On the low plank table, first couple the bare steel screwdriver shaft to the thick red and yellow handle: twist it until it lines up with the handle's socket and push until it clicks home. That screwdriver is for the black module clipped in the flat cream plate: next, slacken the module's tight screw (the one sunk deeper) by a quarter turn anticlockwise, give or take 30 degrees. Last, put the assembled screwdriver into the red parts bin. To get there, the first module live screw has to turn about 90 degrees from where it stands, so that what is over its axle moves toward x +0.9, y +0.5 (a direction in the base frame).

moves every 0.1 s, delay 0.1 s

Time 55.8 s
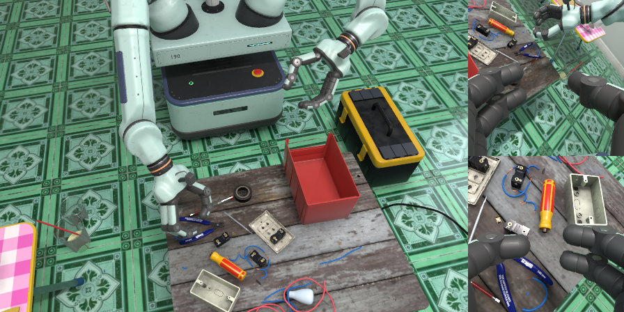C552 R480721361543579456445484418031t500472658i515526660m485526660e448613462 L542676439429543444432437538048t500536677i515466678m485466678e586576533

R523519482504503506500 L479503496507498503500
R522517483504503506500 L484503497506499502500
R516513487503503504500 L489502498504500502500
R512508492501502502500 L493501499502500501500
R504503496500501501500 L497500500501500500500
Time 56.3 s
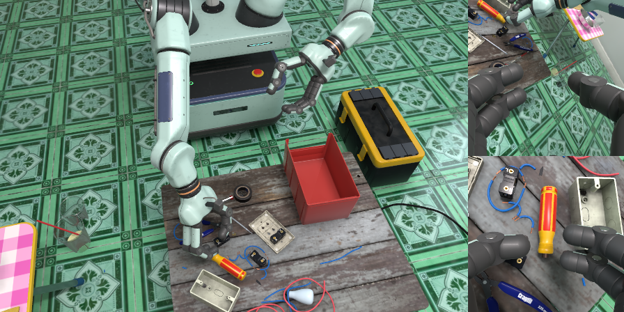C552 R490730353533586460443485419031t500472658i515526660m485526660e463630460 L533678438428546447434430529048t500536677i515466678m485466678e582576529

hold
L500500500
R500500500
R501501499
R503506497
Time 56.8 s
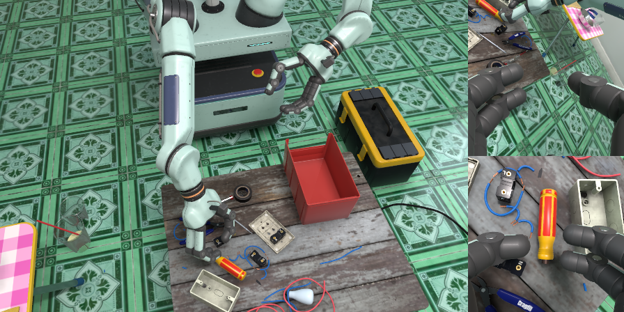C552 R491730352533586460442485420031t500472658i515526660m485526660e463631460 L532678438428546448434430528048t500536677i515466678m485466678e582576529

R504513495
R507520492499500500500
R509523489499500499500
R509522489499499499500
R507518491
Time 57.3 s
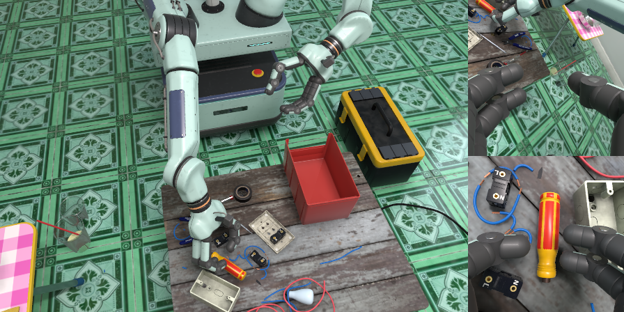C552 R495741348533585460443484419031t500472658i515526660m485526660e463646457 L532678438429546448434430528048t500536677i515466678m485466678e582576529

R506513492
R504512494
R504509496
R503506497
hold
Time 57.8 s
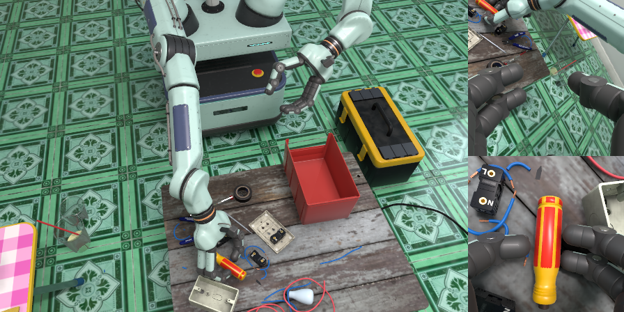C552 R497746345533585460443484419030t500473658i515526660m485526660e461657456 L532678438428546448434430529048t500536677i515466678m485466678e582576529

Rt500499501
hold
R500503500t500499502
hold
Rt500500502i500498500m500499501
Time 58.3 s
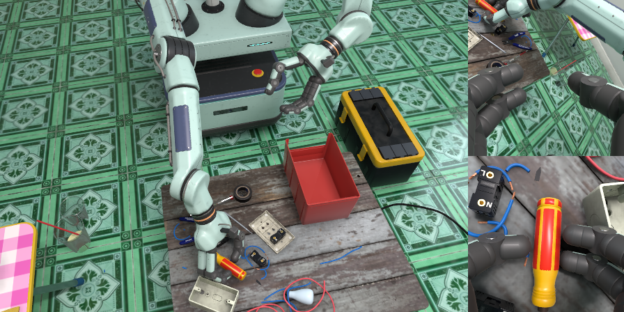C552 R498746345534585460443484419030t500473658i515526660m485526660e461657456 L532678438428546448434430529048t500536677i515466678m485466678e582576529

Rt500504501i500495500m500495500
Ri500495500
Ri500495500m500495500
Rt500498500i500495500m500500501
Rt500498500i500499500m500499500
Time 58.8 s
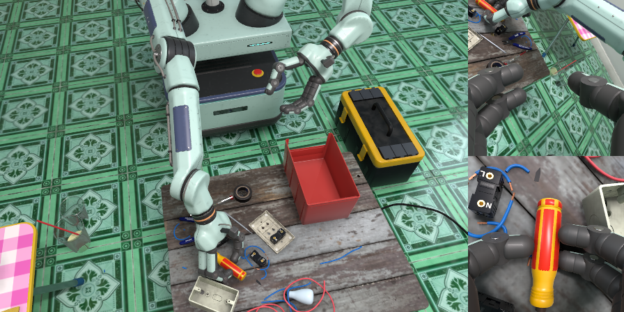C552 R498745345533585459443484419023t500476658i515520661m485522660e461658456 L532678438428546448434430529048t500536677i515466678m485466678e582576529

Rt500505498i500495498m500495498
Rt500512495i500491495m500490496
Rt500515493i500487494m500487495
Rt500514493m500487495
Rt500514493
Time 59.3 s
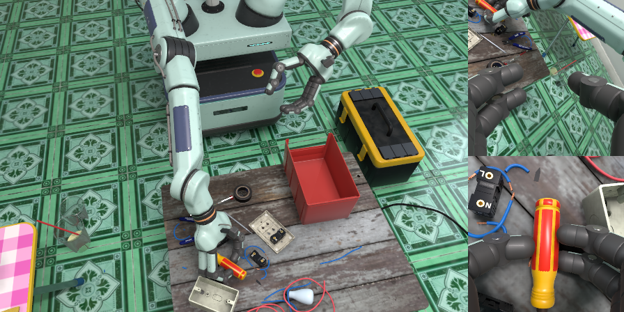C552 R498746345533585459443484419019t500478657i515520660m485521659e461658456 L532678438428546448434430529048t500536677i515466678m485466678e582576529

L500500500
Ri500487493
hold
R500500502
R500495502
R501487503
R502478504t500511495i500489495m500490496
R502472506499499499500t500509495i500491495m500491496e510466505
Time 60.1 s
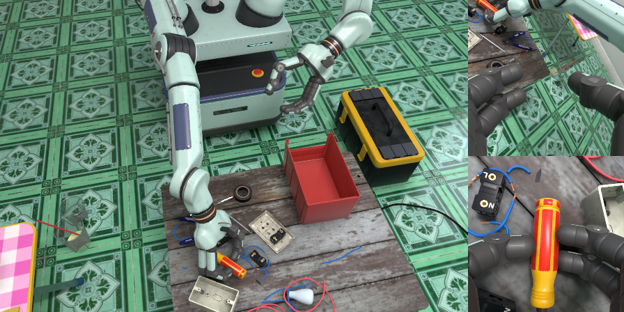C552 R498742346534585459443484419019t500478658i515520660m485521660e463650457 L532678438428546448434430528048t500536677i515466678m485466678e582576529

R502472510499498499500e508461507
R502474515498495498500e500456507
R503476521496492496500t500511495i500490495m500490495e492452506
R503479528495489495500t500513494i500489495m500489495
R504481533494486494500t500514493i500487494m500487494
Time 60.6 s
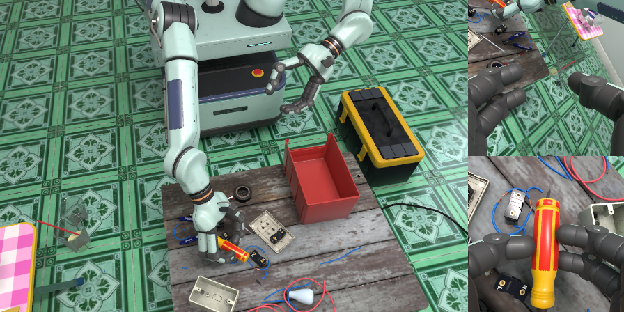C552 R499728354541581458450482415019t500478658i515519660m485521660e461626460 L532678438428546448434430529048t500536677i515466678m485466678e582576529

R503483535494485493500
R504482536494484493500
R504482536493484493500
R503481535493484493500
R503482535494484492500
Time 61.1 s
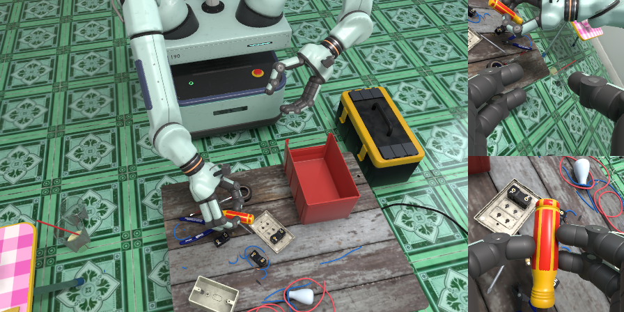C552 R502718373561570462472474407019t500478658i515519660m485521660e437609462 L532678438428546448434430529048t500536677i515466678m485466678e582576529

R504481535494483492500
R503482535493484492500
R503482535493484492500e474494505
R503483535493484492500 Le497499499
R504482535493483493500
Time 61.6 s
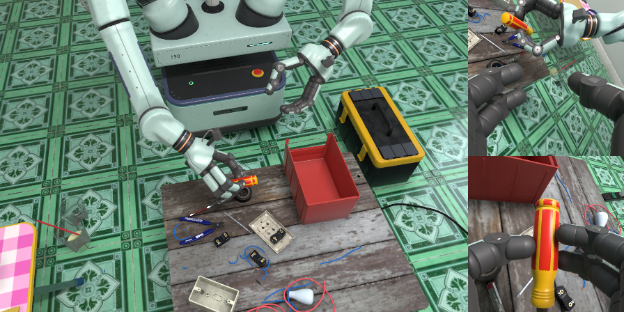C552 R505708393579556474496464407019t500478658i515519660m485521660e420604465 L532678438428546448434430529048t500536677i515466678m485466678e582576529

R503482534494484493500
R503483534494484492500
R503483534494484492500
R505483533494484493500
R508483530495487494500
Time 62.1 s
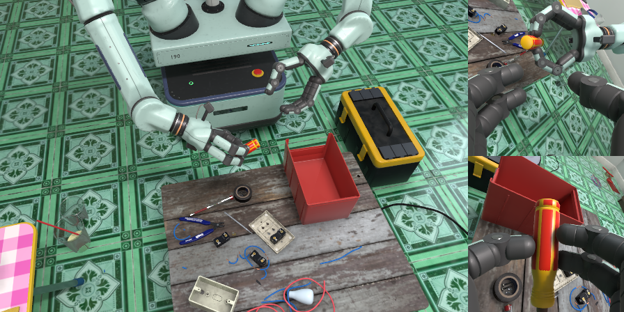C552 R508698412590543492516451415019t500478658i515519660m485521660e411602468 L532678438428546448434430529048t500536677i515466678m485466678e581576529

R511484527496490495500
R514485522498493497500
R516488517
R514491511500499499500
R509494507
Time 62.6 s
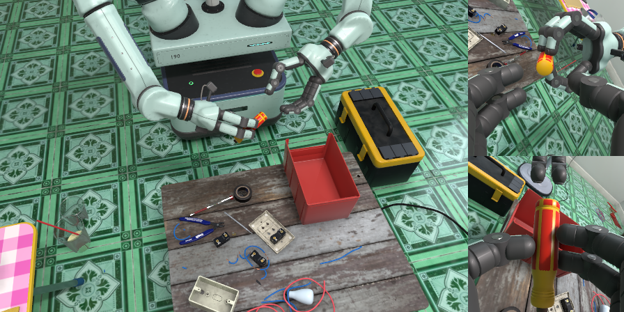C552 R516689425593537502524445420019t500478658i515519660m485521660e412598470 L532678438428546448434430529048t500536677i515466678m485466678e582576529

R503497503
hold
hold
L497502498
L494504496500501501500
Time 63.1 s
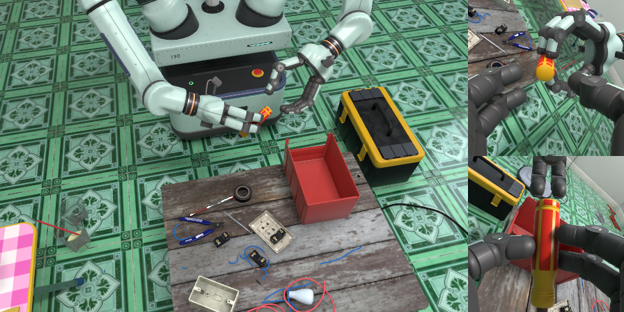C552 R517688426593537502524445420019t500478658i515519660m485521660e412598470 L532678437428546448434430528048t500536677i515466678m485466678e581576529

L487508492
L481511488500501501500
R500500500 L476514484500501501500
L475516482
L474516482500500500500
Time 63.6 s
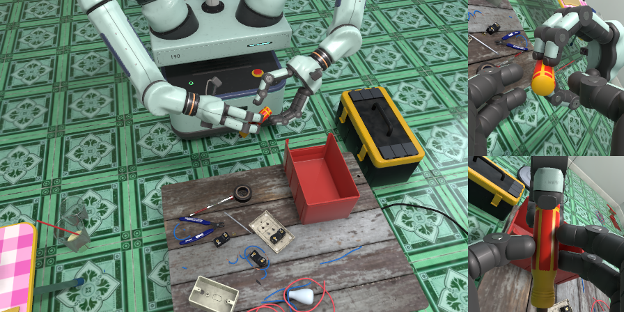C552 R517688426593537502524445420019t500478658i515519660m485521660e412598470 L521684430426545449436429530048t500536677i515466678m485466678e579582518

L475514484t500498500i500502500m500502500
L479512486t500495500i500505500m500505500
L483510489t500495500
L489507492t500498500i500502500m500502500
L494504495t500490497i500507498m500507498
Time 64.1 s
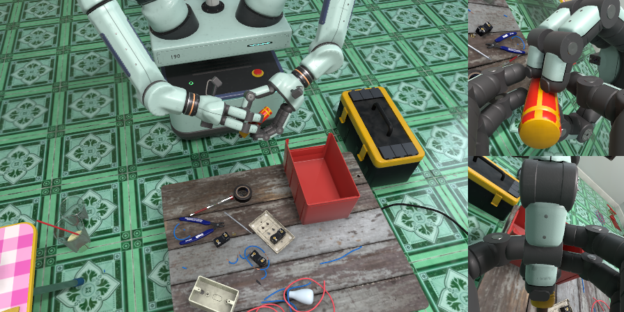C552 R517688426593537502524445420019t500478658i515519660m485521660e412598470 L511691424426545449436429530039t500532677i515470678m485470678e574587509

L497502498t500499500i500501500m500501500
Lt500493498i500506499m500506499
Lt500503501i500499501m500499501
Lt500503501
Lt500502502i500500501m500500501
Lt500497501i500504500m500504500
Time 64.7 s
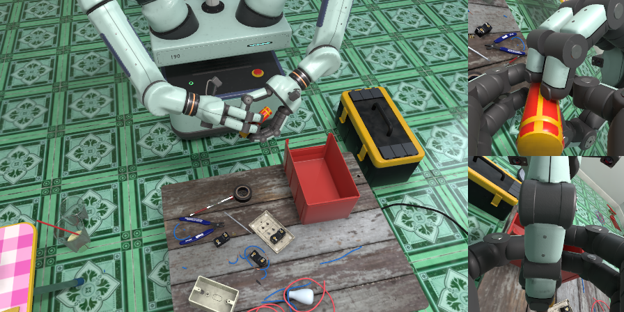C552 R517688426593537502524445420019t500478658i515519660m485521660e412598470 L510691423427545449436429530034t500529676i515473678m485473678e574588509

Lt500495500i500505500m500505500
Lt500494500i500505500m500505500
Lt500495500i500505500m500505500
Lt500495500i500505500m500505500
Lt500495500i500505500m500505500
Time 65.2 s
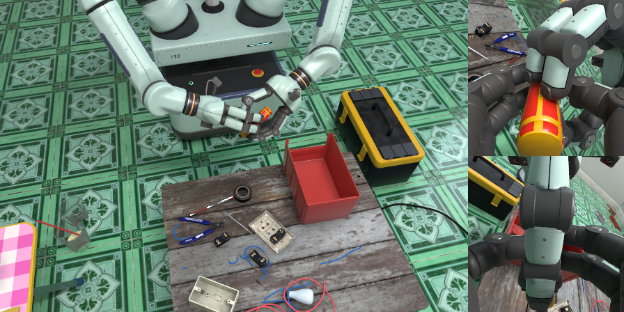C552 R517688426593537502524445420019t500478658i515519660m485521660e412598470 L510691423427545449436429530020t500522677i515479678m485479678e574588509

Lt500495500i500501500m500505500
Lt500499500i500499500m500505500
Lm500505500
Lm500505500
Lm500505500
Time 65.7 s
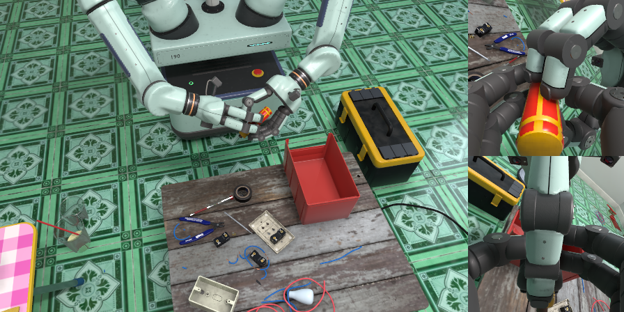C552 R517688426593537502524445420019t500478658i515519660m485521660e412598470 L510691423427545449436429530014t500519677i515479679m485487678e574588509

Lm500505500
Lt500495498i500504498m500503498
Lt500486494i500511496m500508496
Lt500485494i500512496m500509496
Lt500484494i500513496m500510496
Lt500484493i500513495m500510495
hold
Li500514495
Lm500509496
Rt500511495i500491496m500490495
Rt500504499i500497499m500496499
Rt500499500i500501500m500500501
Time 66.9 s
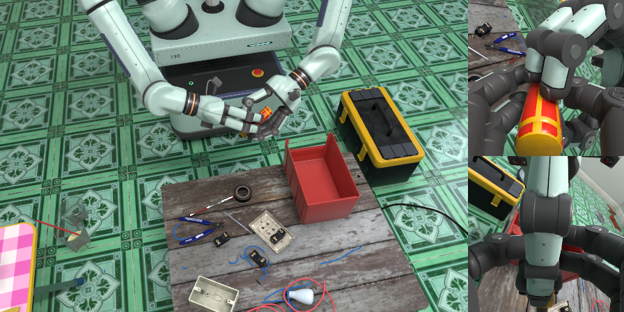C552 R517688426593537502524445420019t500478658i515519661m485521660e412598470 L510691423427545449436429530007t500516676i515481678m485492677e574588509

Rm500501500
Rt500499499
Rt500499499i500502500m500501499
Rt500497500i500504500m500502499
Rt500493500i500508500m500506499
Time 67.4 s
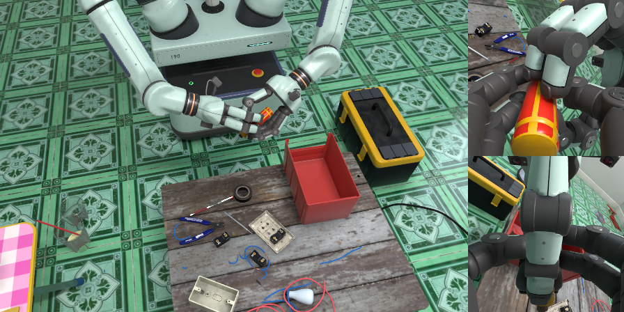C552 R517688426593537502524445420024t500476658i515521661m485523660e412598470 L510691423427545449436429530007t500516676i515481678m485492677e574588509

Rt500492501i500509500m500508500
Rt500495501m500506500
hold
hold
hold
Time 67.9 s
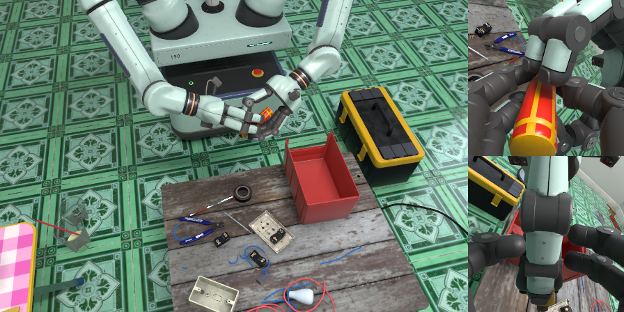C552 R517688426593537502524445420040t500468659i515530661m485531660e412598470 L510691423427545449436429530007t500516676i515481678m485492677e574588509

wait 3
R497502498t500505500i500496499m500497500 L503498502
R493505495t500509500i500492499m500493500 L507495505
R487509490t500511500i500489500m500490500 L513492509
R482511486t500499500i500499500m500500499 L518489512
R478516481500502502500t500503497i500498499m500496498 L523486515500499499500t500483493i500516494m500515493
R475521478501505505500t500501497i500498500m500498499 L528482519t500485493i500518493m500525488
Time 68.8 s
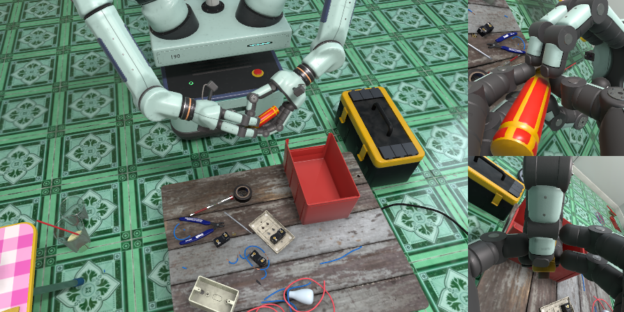C552 R512691423593537502523445420028t500474660i515523660m485526660e409602468 L515688426427545449436429530007t500511674i515481678m485483681e577584515

R489514485504507506500t500503499i500495500m500496500 L525483518t500482491i500519492
R496513485506510508500t500503501m500496501 L524486515m500522490
R499513486507512509500t500504500m500496500 L521486514500500500500m500521490
R499514486507513510500t500504500m500496500 L520488513500499499500
R500513486507514510500t500504497i500495498m500496498 L515491510
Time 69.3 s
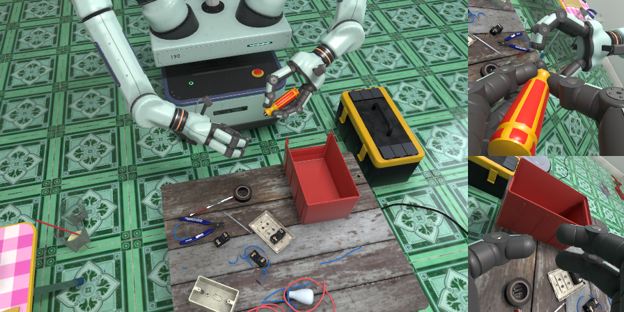C552 R507701413587549492516457411018t500479659i515519660m485520660e415600468 L529680436428546448435430529005t500511674i515482678m485485680e581577527

R500513486508514510500t500499500i500499500m500499500 L509494506
R500514486508513511500t500500499i500499500m500499500 L504498503
R500513486507513511500t500504499i500497499m500496499
R500513486507513510500t500500501i500501500m500500501
R500513486508513510500t500499502i500502501
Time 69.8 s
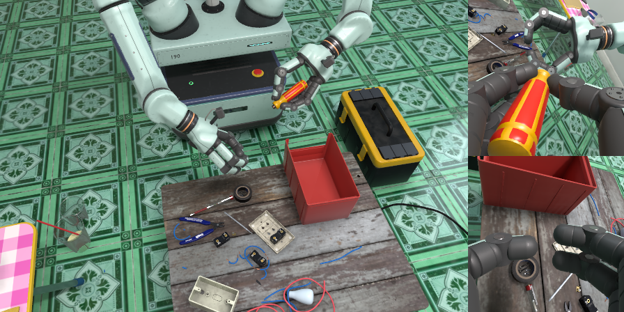C552 R506708405573566480500472404011t500482657i515515659m485516659e428596470 L532678438428546447434430528005t500511674i515482678m485485680e582576529

R501513485508513510500
R501513486507513510500
R501514486507513511500
R501513485507513511500 Lt500482490m500520491
R501513485507514510500
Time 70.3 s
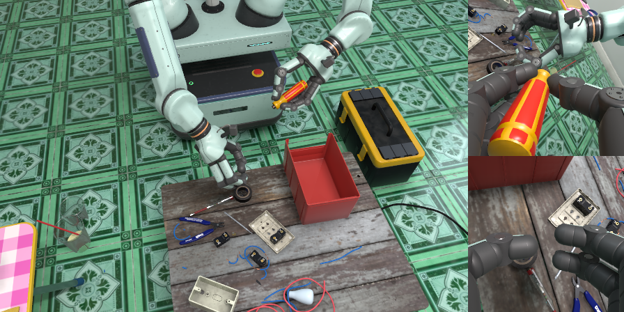C552 R506716397554581476481484403015t500480659i515518660m485518660e450596472 L532678438428546447434430529005t500511674i515482678m485485680e582576529

R500514485508514510500
R501514485508513510500
R501514485507513510500
R501514485507513510500
R501514484507513510500
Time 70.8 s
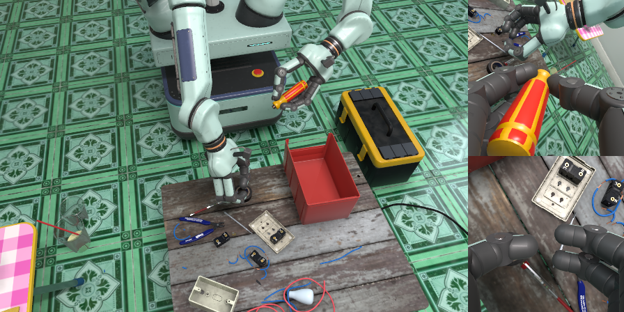C552 R506724389533592478460493409015t500480659i515518660m485518660e475608474 L532678438428546447434430529005t500511673i515482678m485485680e582576529

R500514484507513510500
R500514485507513510500
R500514485507513510500 L500499500
R500513486506512509500
R501510490505509506500
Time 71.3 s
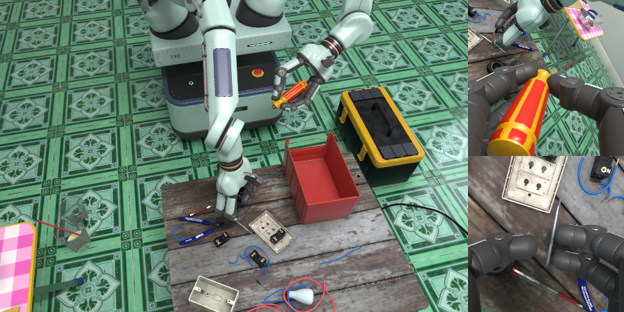C552 R505731381510599487440496420015t500480659i515518660m485518660e486632471 L532678438428546447434430528005t500511673i515482678m485485680e582576529

R501506493503505504500
R500503496501502502500 Lt500481490m500519492
R499501499500501501500
R500500500
hold
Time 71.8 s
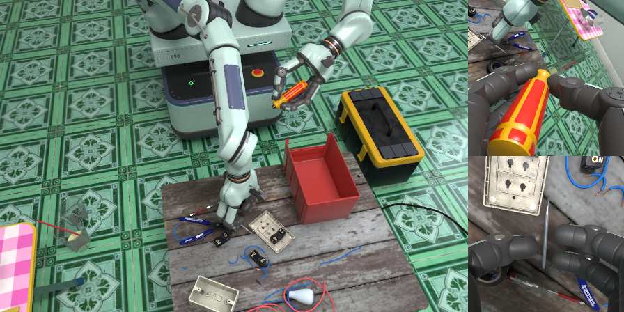C552 R505734379504599490434495425015t500480659i515518660m485518660e485639468 L532678438428546447434430529005t500511673i515482678m485485680e582576529

hold
R501504500
R501510499
R501516498
R501519498
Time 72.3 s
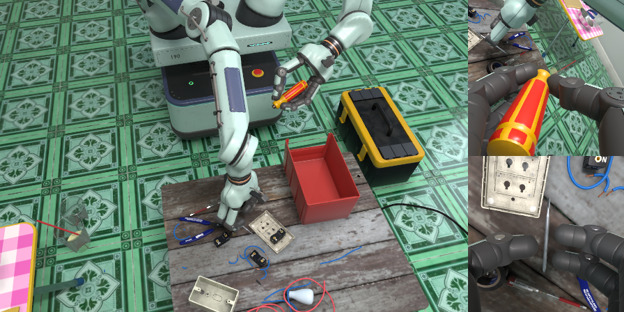C552 R506738378504599490435495425015t500480659i515518660m485518660e484642468 L532678438428546447434430529005t500511673i515482678m485485680e582576529

R501520498
R501518498
R501513499
R500510499
R500506499
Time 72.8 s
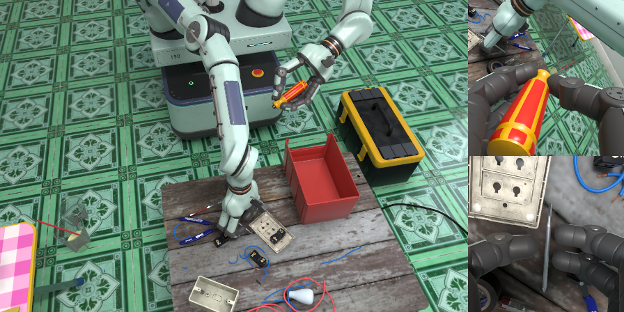C552 R506746377504599490434495425015t500480659i515518660m485518660e482650466 L532678438428546447434430529005t500511673i515482678m485485680e582576529

R500505500 Li500519492m500518493
R501502500
hold
hold
Rt500502500i500498500m500499500
Rt500505500i500495500m500495500
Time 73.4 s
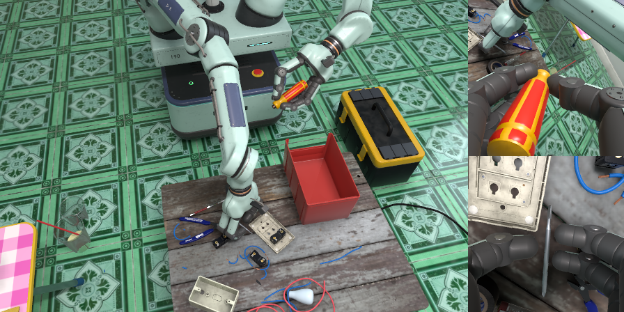C552 R506747377504599490435495425014t500481658i515517660m485518660e482650466 L532678438428546447434430529005t500511673i515482678m485484680e582576529

hold
Rt500504500i500495500
Rt500503500i500495500m500496501
Rt500503500i500495500m500496501
Rt500503500i500495500m500496501
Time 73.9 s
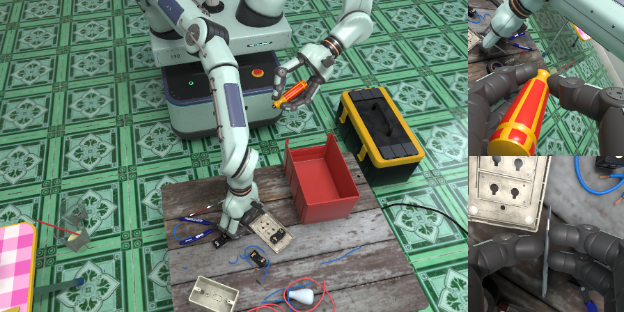C552 R506747377504599490435495425001t500487658i515510660m485511659e482650466 L532678438428546447434430529005t500511673i515482678m485484680e582576529

Rt500504500m500496501
Rt500499500i500499500m500501501
Rt500501498i500498498m500500499
Rt500502498m500499499
Ri500497498
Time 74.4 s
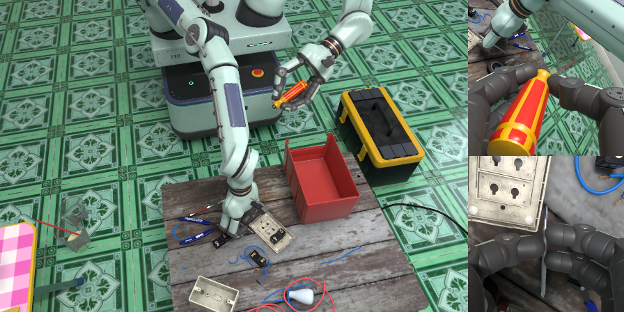C552 R506747377504599490435495425000t500488658i515508660m485509659e482651466 L532678438428546447434430529005t500511673i515482678m485484680e582576529

Rt500503499
hold
Lt500480489i500520491m500517493
hold
R500499500
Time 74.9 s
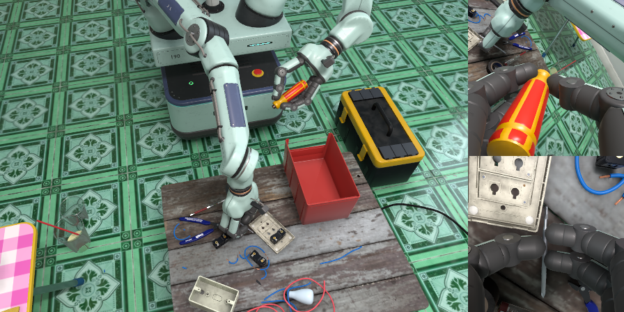C552 R506747377504599490435495425000t500488658i515508660m485509659e482651466 L532678438428546447434430529005t500511673i515482677m485484680e582576529

R500496500
R500494500
R500492500
R500493500
R500494500
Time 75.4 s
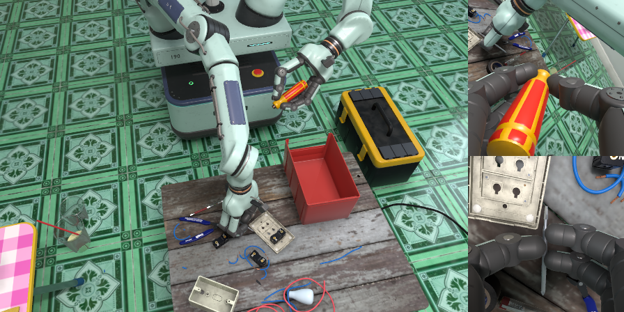C552 R506744377504599490435495425000t500488658i515508660m485509659e483648466 L532678438428546447434430529005t500511673i515482677m485484680e582576529

R500496500
hold
hold
hold
R499496500t500506497i500494497m500496499 L499500500
R498490499t500511493i500490494m500492496 Lm500516494
